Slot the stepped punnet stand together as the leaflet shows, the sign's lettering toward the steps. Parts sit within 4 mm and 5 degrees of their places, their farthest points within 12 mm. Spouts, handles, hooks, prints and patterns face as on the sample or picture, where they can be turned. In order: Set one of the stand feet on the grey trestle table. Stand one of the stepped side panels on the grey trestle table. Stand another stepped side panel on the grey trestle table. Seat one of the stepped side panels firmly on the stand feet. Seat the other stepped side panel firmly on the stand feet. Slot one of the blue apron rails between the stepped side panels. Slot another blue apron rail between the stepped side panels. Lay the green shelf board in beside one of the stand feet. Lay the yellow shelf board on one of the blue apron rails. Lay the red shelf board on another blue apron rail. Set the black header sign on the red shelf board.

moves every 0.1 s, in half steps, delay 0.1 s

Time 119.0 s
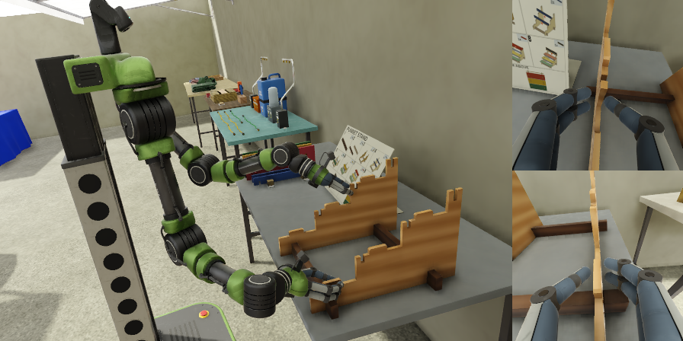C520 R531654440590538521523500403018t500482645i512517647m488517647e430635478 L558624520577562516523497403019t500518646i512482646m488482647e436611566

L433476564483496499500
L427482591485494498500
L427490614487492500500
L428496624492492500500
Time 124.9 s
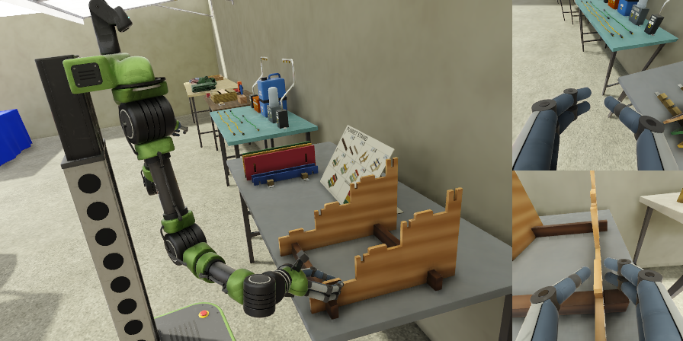C520 R531654440590538521523500403018t500482645i512517647m488517647e430635478 L388604713516557580598500481019t500518646i512482646m488483647e374635614

R494466500
R489448499
R489438499
R492434500
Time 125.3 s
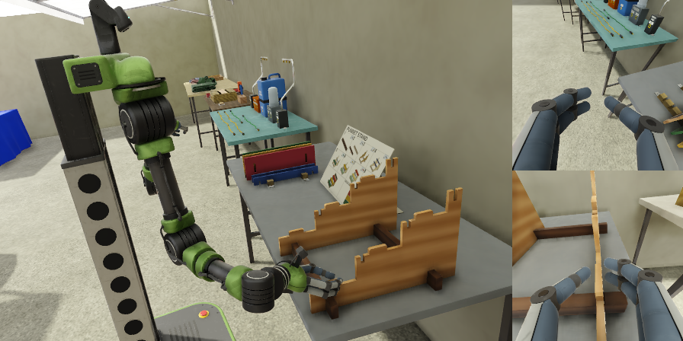C520 R530648440590538521523500403018t500482645i512517647m488517647e430635478 L388604713516557580598500481019t500518646i512482646m488483647e375635614

R495432504500500500500
R498432513500504500500
R497434532500508500500
R496448564501516502500
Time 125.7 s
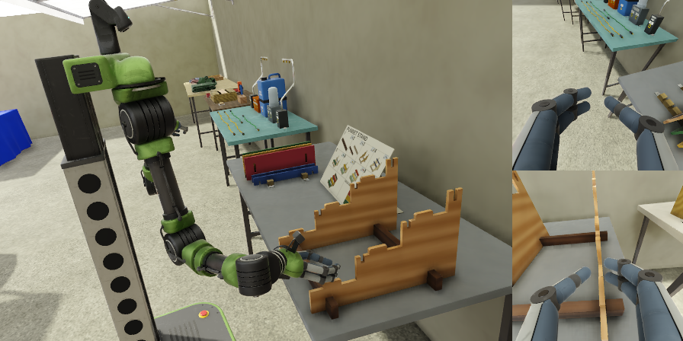C520 R529636442590538519521500402018t500482645i512517647m488517647e430635479 L388604713516557580598500481019t500518646i512482646m488483647e375635614

R493466594501524504500
R487480617500526508500
R481486631500524513500
R480486635497514518500
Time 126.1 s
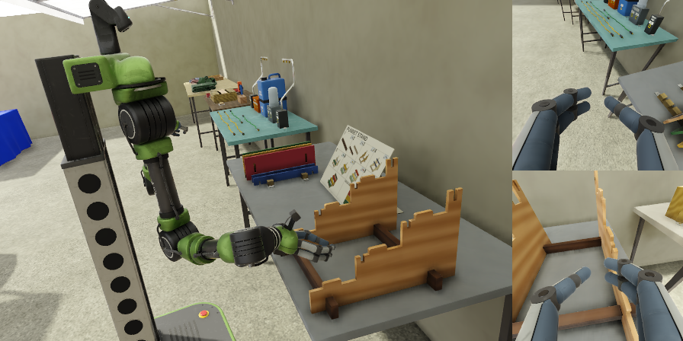C520 R528632456591542509509500400018t500482645i512517647m488517647e419636492 L388604713516557580598500481019t500518646i512482646m488483647e375635614

R480486635496506520500
R484486634492496523500
R486488634491490526500
R488490633489486526500
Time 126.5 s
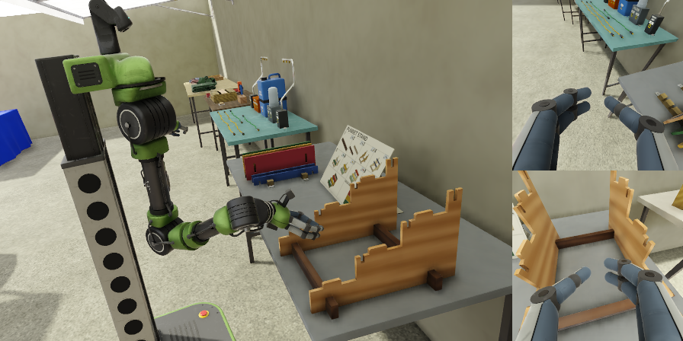C520 R525630482584554504506497400018t500482645i512517647m488517647e410636497 L387604713516557580598500481019t500518646i512482646m488483647e375635614

R488492633491484526500
R488498633491484526500
R488504633492484523500
R490512634493486519500
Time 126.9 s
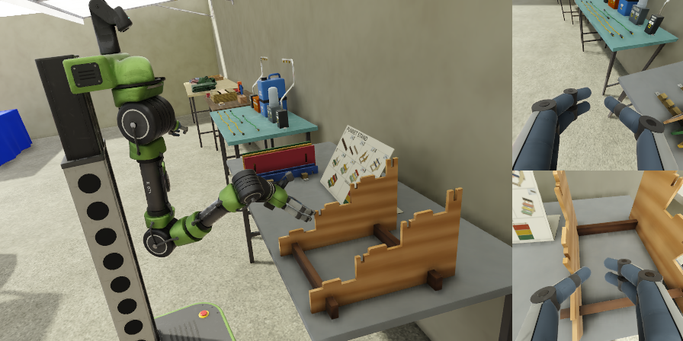C520 R523630504575566507515493401018t500482645i512517647m488517647e411636494 L387604713516557580598500481019t500518646i512482646m488483647e375635614

R496522633496488516500
R504536626499492511500
R512546616502496508500
R520552594503500503500
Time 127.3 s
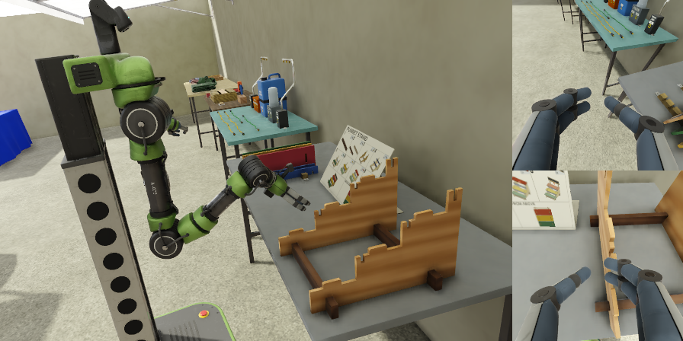C520 R523634523569572508520492402018t500482645i512517647m488517647e415636492 L387604713516557580598500481019t500518646i512482646m488483647e375635614

R524552572504504499500
R524548547504506499500
R519538530503504497500
R512522513
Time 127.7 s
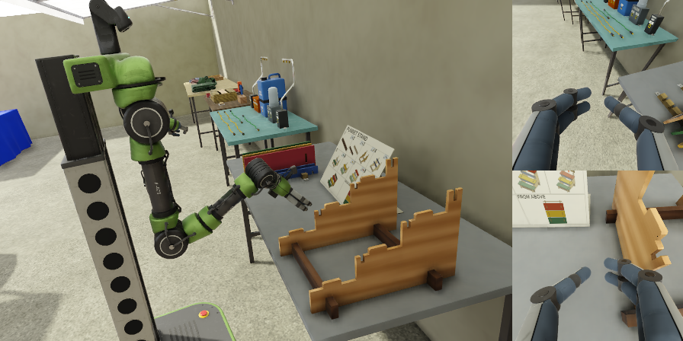C520 R527643536569572508518493402018t500482645i512517647m488517647e416636492 L388604713516557580598500481019t500518646i512482646m488483647e375635614

hold
R499502498502500499500
hold
hold
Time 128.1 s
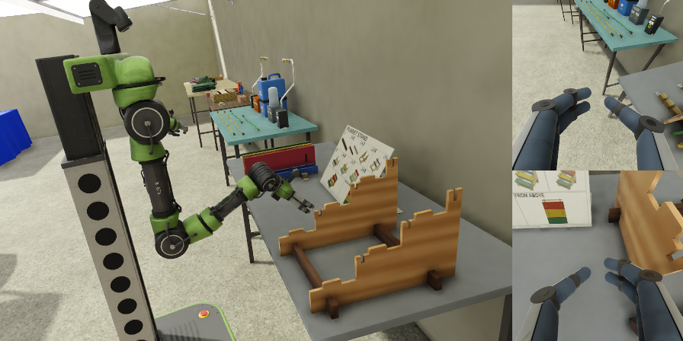C520 R528644537569571508518494402018t500482645i512517647m488517647e416636492 L388604713516557580598500481019t500518646i512482646m488483647e374635614

hold
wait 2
R501500496
hold
hold
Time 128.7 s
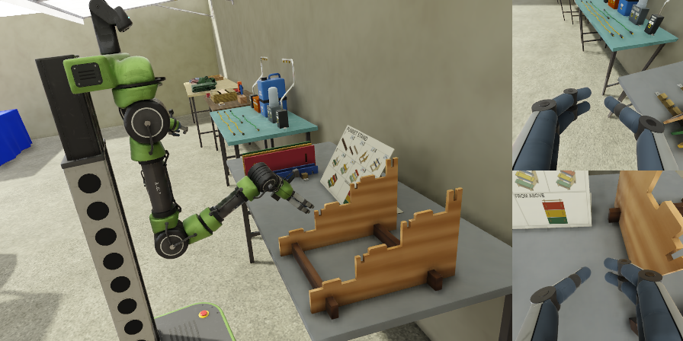C520 R528644536570571508518494402018t500482645i512517647m488517647e416636492 L388604713516557580598500481019t500518646i512482646m488483647e374635614

hold
hold
B500502500
B501509500
B503520500
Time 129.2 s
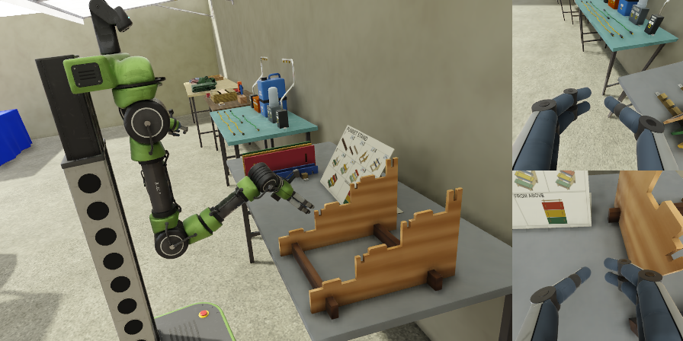C520 R528645538569571509518495402018t500482645i512517647m488517647e416636493 L387604714516557581598500481019t500518646i512482646m488483647e374635615

B505531499
B506541499
B507549500
L497502503 B508556500
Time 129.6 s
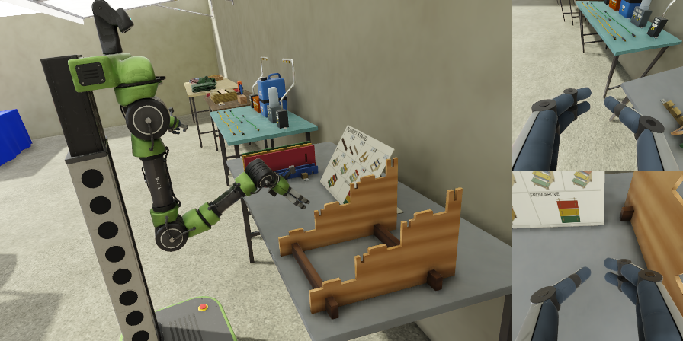C520 R524645553569571508518494402018t500482645i512517647m488517647e412636508 L384604730516557580598500481019t500518646i512482646m488483647e371635630

B509562499
B510566499
B510567500
B510567500
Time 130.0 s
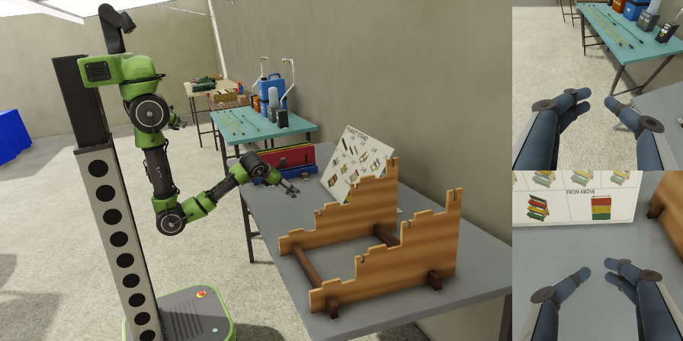C520 R518644579570571508518494402018t500482645i512517647m488517647e406636535 L378605756516557580598500480019t500518646i512482646m488483647e365635657

B510567499
B510564499
B508559499
B507552500
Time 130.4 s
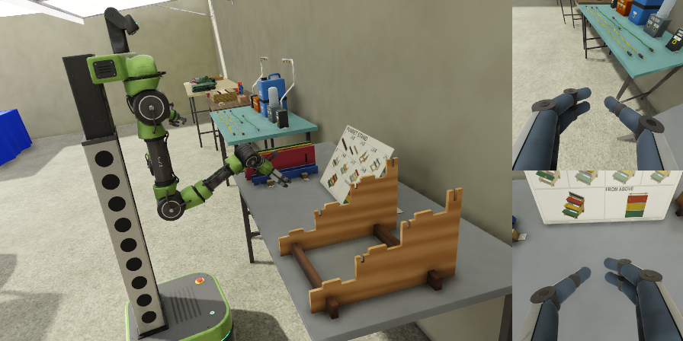C520 R513644605570571508517494402018t500482645i512517647m488517647e400636561 L373605783516558580598500480019t500518646i512482646m488483647e359635683

B506544500
B506535500
B504525500
B502515500
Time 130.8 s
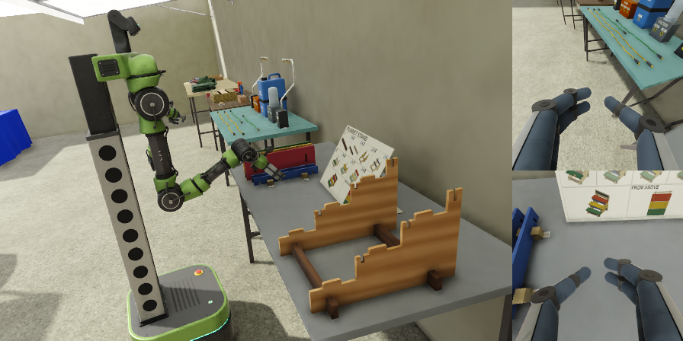C520 R509644621570571508517494402018t500482645i512517647m488517647e397636576 L369605799516557580598500480019t500518646i512482646m488483647e356635698

hold
hold
hold
hold
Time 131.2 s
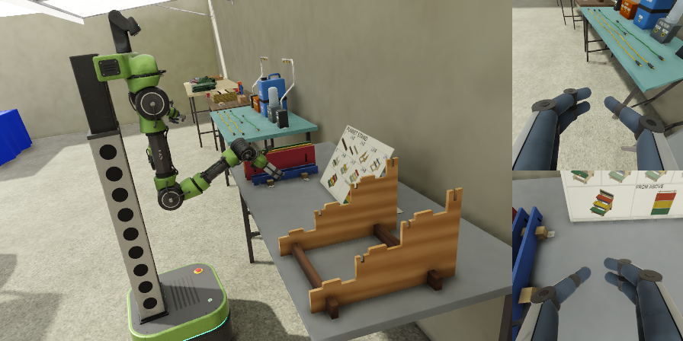C520 R509645621570571508517494402018t500482645i512517647m488517647e396636577 L369604798516557580598500480019t500518646i512482646m488483647e356635699

hold
hold
hold
hold
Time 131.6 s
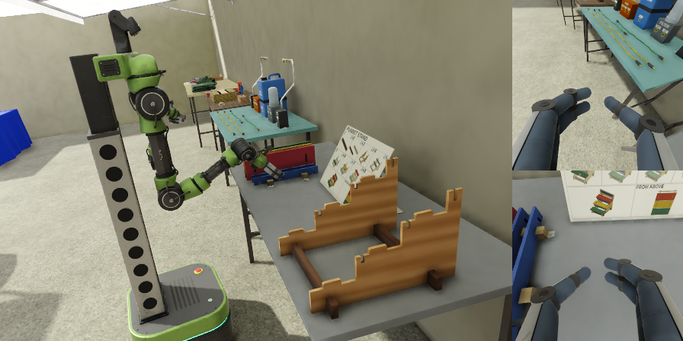C520 R509644622570571508517494402018t500482645i512517647m488517647e397636578 L369605799516557580598500480019t500518646i512482646m488483647e356635700

hold
R494500514500498500500
R489498533498498499500
R481494556499498498500
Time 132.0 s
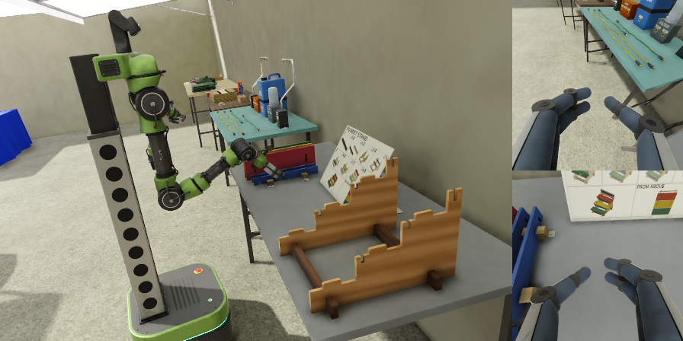C520 R508645623570571508518494402018t500482645i512517647m488517647e397636577 L369604799516557580598500480019t500518646i512482646m488483647e356635700

R475492570501498498500
R473494583505500496500
R471498592505502496500
R473506598505502494500
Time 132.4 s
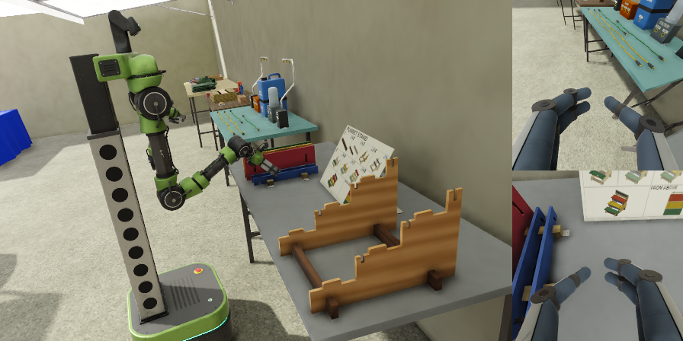C520 R504644636571570509518495402018t500482645i512517647m488517647e397636577 L369605799516557580598500480019t500518646i512482646m488483647e356635700

R472512602505500494500
R472514602504498493500
R478514601506494492500
R495518593508492491500
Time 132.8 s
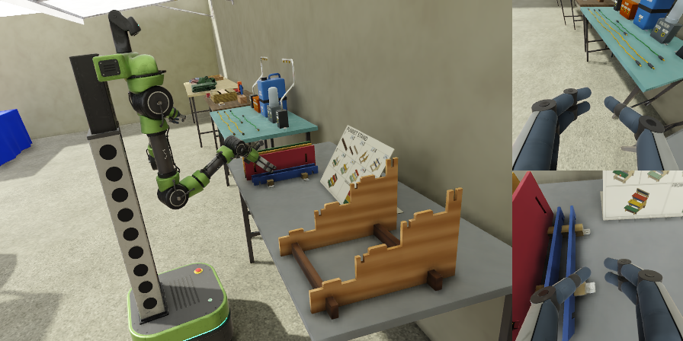C520 R500646654573567510518496402018t500482645i512517647m488517647e400636579 L369605799516557580598500480019t500518646i512482646m488483647e356635700

R514526581510492493500
R537536560509494495500
R549544538
R547540519
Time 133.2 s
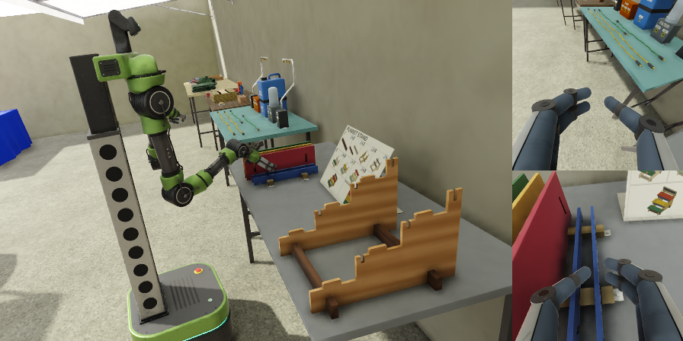C520 R505651665575564516521500402018t500482645i512517647m488517647e404636583 L369605799516557580598500480019t500518646i512482646m488483647e356635700

R538532509
R522518504
hold
hold
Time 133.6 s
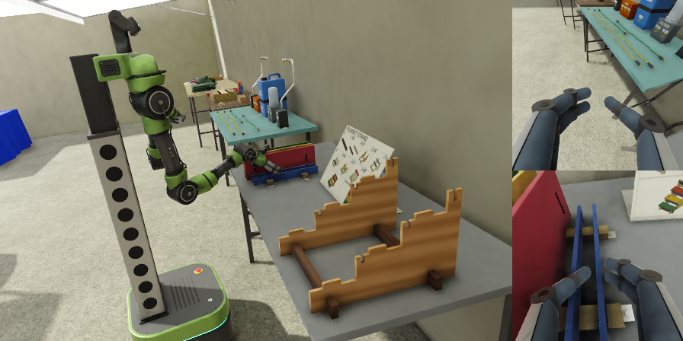C520 R510656667575564516521500402018t500482645i512517647m488517647e407636585 L369605799516557580598500480019t500518646i512482646m488483647e356635700

hold
R508506500t500501500i500499500m500499500
R520514503
R528524504
R533528505
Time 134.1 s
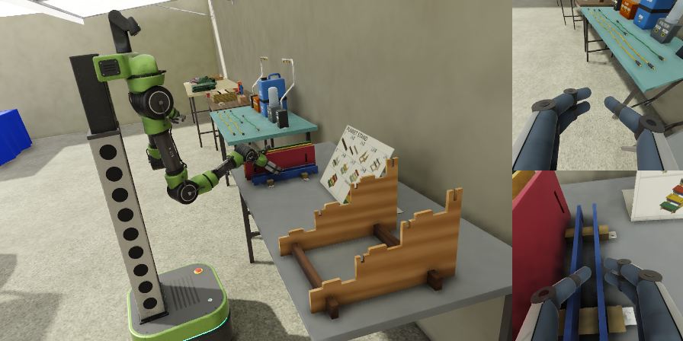C520 R512657667575564516521500402017t500482645i512517647m488517646e409636587 L369605799516557580598500480019t500518646i512482646m488483647e356635700

R531528505
R526520503502498499500
R515512502
hold
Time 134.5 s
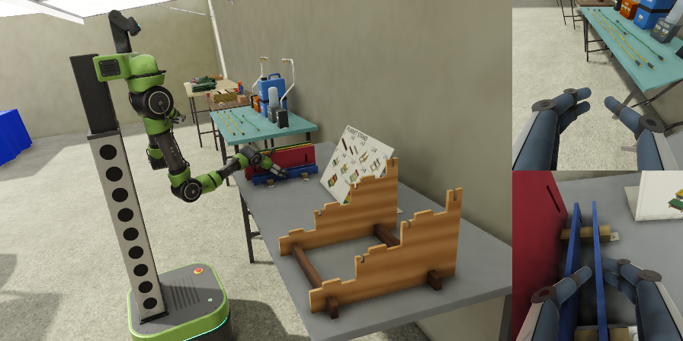C520 R517661669575564517522500402016t500483645i512517647m488516646e412635588 L369605799516557580598500480019t500518646i512482646m488483647e356635700

hold
Rt500499500
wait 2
Rt500504501i500495500m500495500
hold
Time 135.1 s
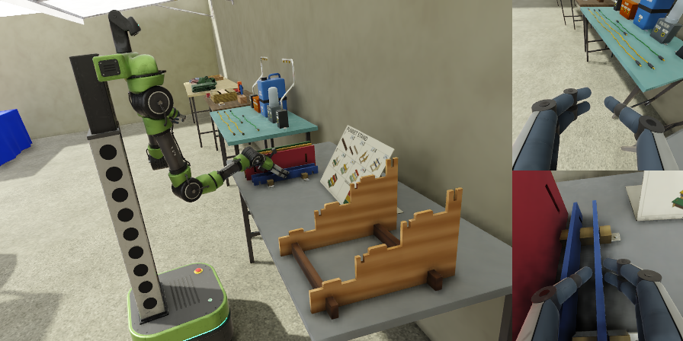C520 R517662669575564518522501403012t500485646i512515647m488515647e412635588 L369605799516557580598500480019t500518646i512482646m488483647e356635700

Rt500504500i500495500m500495500
Rt500506500i500494500m500495500
Rt500506500i500494500m500499500
Rt500501499i500498499m500499499
